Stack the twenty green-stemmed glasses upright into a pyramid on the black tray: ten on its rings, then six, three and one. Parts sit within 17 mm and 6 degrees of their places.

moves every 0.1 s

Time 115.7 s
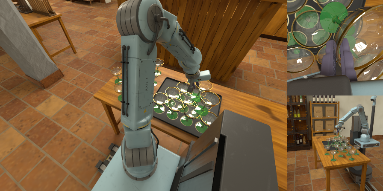C550 R577625371541591496590458485007e501529337

hold
R500501500500500500519
hold
hold
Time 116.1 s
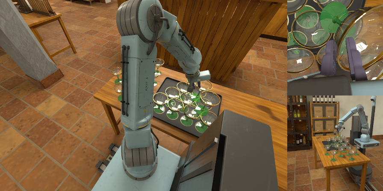C550 R577625371542591496590458485016e501529338

hold
R498498501
R492489502
R486478502
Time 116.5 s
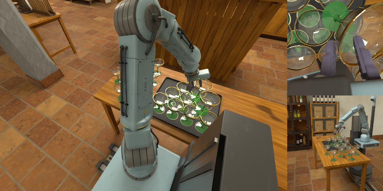C550 R574622372542591496590458485026e500528336

R482468503
R481466507500499500500
R475475518499497501500
R468489528499496501500
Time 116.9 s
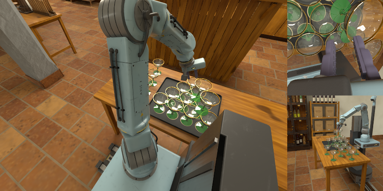C550 R564610378541591497590459487026e494524328

R463501535499495500500
R461508536500494500500
R461513538500493501500
R462516537499493501500
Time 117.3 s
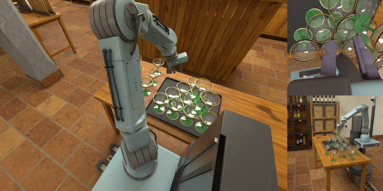C550 R550613391541591500591459495026e486527333

R462520536499493501500
R462522535500493501500
R463522534500493500500
R464522533500494500500
